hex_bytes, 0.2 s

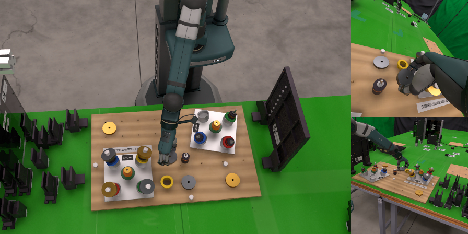R 54 1357 565, 16 98 -10, -43 -2 -90, 49, tips 16 15 124, 21 79 125, 4 80 125. Base. Camera 1448, 5 88 48, 100 -6 0

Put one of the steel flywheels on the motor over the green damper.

8D96EC6987C77BA71FA43800800800800800800800800800800800800
